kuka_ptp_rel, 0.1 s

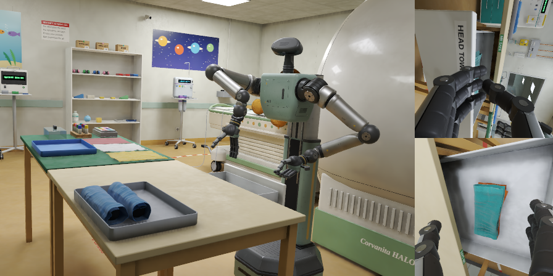R joints 104 6 -115 115 -69 -20 18, 480 1 885, 41 0 -91, -91 1 -41, 126, tips 0 -75 145, 23 74 147, 0 74 147, -23 74 147. L joints -35 52 -61 127 71 1 -163, 299 246 808, 96 -1 -29, 29 0 96, 0, tips 0 6 145, 23 -5 146, 0 -8 147, -23 -2 146. Torso joints 715. Base. Camera 1610 1572 1233, -54 -83 -15, -84 54 5

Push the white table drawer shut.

R: PTP_REL {A1 0.01, A2 0.07, A3 0.02, A4 0.05, A5 -0.02, A6 0.02, A7 -0.03}
R: GRIP(125.6)
L: PTP_REL {A1 0.73, A2 -1.59, A3 0.14, A4 -4.10, A5 -0.46, A6 1.28, A7 2.14}
